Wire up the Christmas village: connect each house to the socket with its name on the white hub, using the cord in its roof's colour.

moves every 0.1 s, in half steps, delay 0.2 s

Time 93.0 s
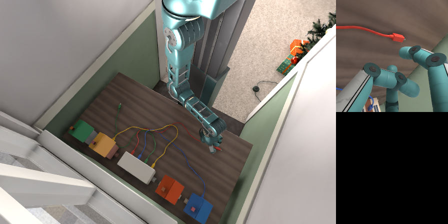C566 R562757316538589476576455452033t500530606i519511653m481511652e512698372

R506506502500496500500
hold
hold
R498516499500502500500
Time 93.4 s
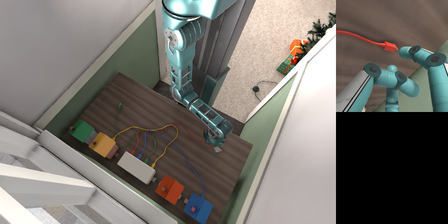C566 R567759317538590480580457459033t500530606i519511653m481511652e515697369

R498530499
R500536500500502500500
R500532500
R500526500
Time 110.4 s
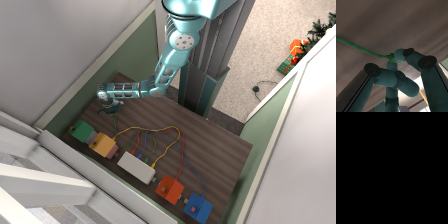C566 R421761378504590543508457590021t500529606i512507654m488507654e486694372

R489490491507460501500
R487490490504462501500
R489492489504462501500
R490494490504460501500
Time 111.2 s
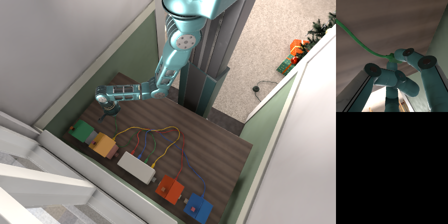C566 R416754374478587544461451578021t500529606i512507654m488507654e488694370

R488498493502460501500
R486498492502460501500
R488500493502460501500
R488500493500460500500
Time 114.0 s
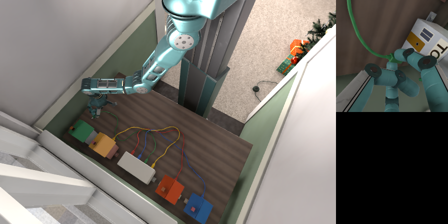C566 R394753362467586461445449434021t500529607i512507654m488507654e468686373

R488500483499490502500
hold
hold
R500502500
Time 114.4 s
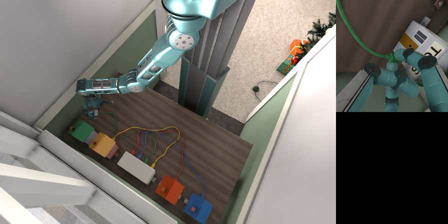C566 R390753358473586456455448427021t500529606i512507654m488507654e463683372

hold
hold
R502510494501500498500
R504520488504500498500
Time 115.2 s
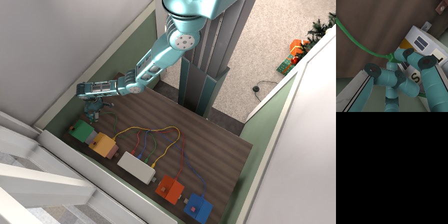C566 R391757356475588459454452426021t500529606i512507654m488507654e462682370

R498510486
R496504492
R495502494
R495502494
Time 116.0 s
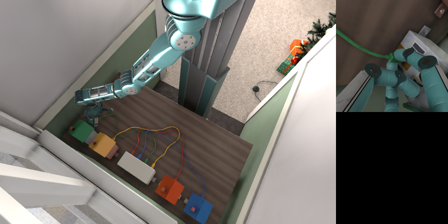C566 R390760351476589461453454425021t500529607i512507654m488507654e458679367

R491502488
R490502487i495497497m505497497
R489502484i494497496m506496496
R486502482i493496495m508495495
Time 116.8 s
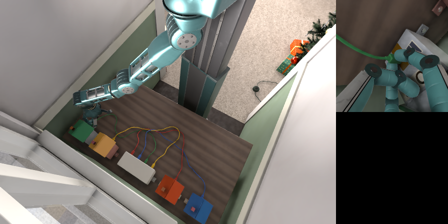C566 R389760349476589462452455425021t500529605i512507652m489506652e455676365

R483504477
R488502483
R495502491
R498500499
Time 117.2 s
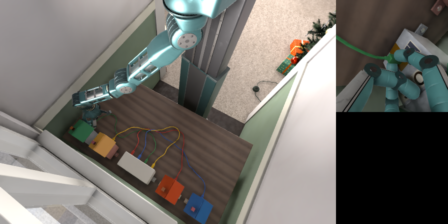C566 R389760348477589462452455425020t500529604i511506652m489507652e453674365

R500502500
hold
hold
R498502496t500499499i507504500m493504500
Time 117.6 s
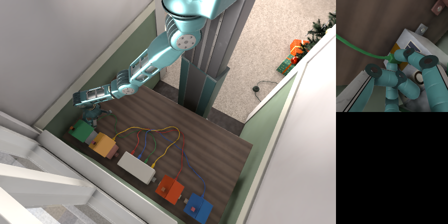C566 R389760348476589461453454425021t500529604i511507653m488507653e455676365

R498502496
Ri506504499m494504499
Rt500501501i507504500m493504500
Rt500501502i503502500m497502500
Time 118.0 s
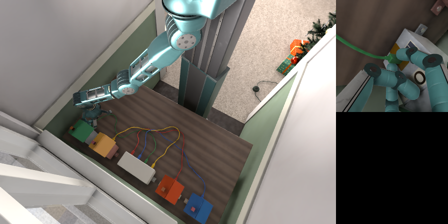C566 R389760348476589461453454425027t500528603i516509653m484509653e455676365

Rt500501502i501501500m499500500
Rt500501502i499499500
Rt500500502
hold
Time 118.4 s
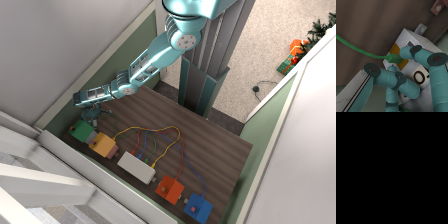C566 R389760348476589461453454425034t500529605i520511652m480512652e455676365

Rt500500501
hold
hold
R507488511
R516474522499498502500
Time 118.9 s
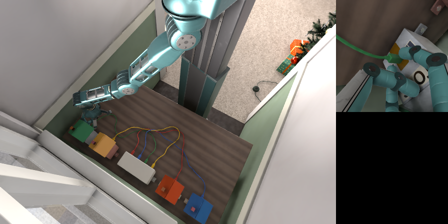C566 R389760348476589461453454425033t500530607i519511652m481511652e455676365

R534466534495498504500
R552466538491500505500
R568474533491500505500
R573482526492500504500
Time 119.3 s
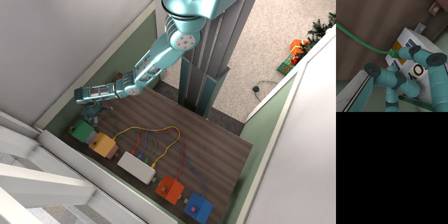C566 R392755352475588460454453425033t500530607i519511652m481511652e462682368

R561492519495500504500
R541498512495500504500
R521500506
R506502502
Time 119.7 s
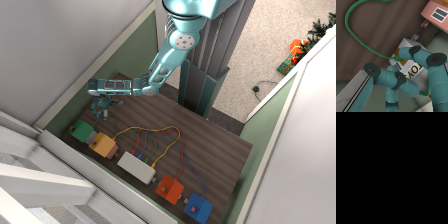C566 R405750357472585455455447428033t500530607i519511652m481511652e479691372

hold
hold
hold
hold
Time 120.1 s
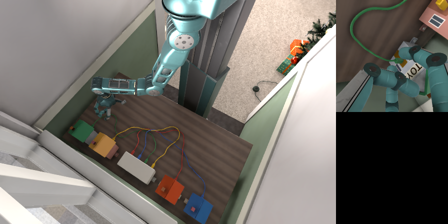C566 R408750358471584454456446429033t500530607i519511652m481511652e483693373

hold
hold
hold
hold
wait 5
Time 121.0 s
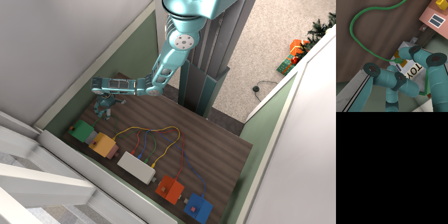C566 R408750358471584454456446429033t500530607i519511652m481511652e482693373

hold
hold
hold
hold
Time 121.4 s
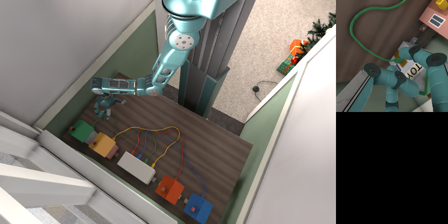C566 R408750358471584454456446429033t500530607i519511652m481511652e482693373

done
